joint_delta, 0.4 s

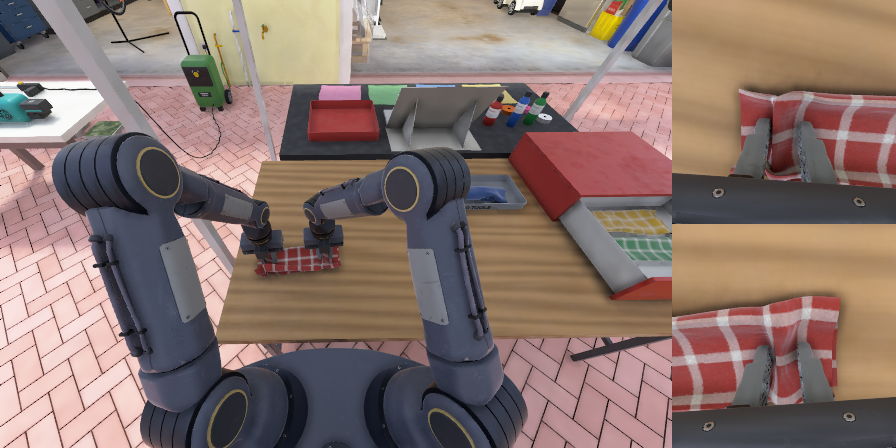R joints -32 58 -4 89 -21 45 40, 461 35 15, 0 0 -100, 11 -99 1, 23. L joints -12 40 -16 108 -19 35 22, 443 209 15, 0 2 -100, 11 -99 -2, 24. Torso joints 465. Base. Head 0 52. Camera 47 0 693, 62 0 -78, 0 -100 0

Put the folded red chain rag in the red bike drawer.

R501506502498503495501490 L500508503500503492502489 T499
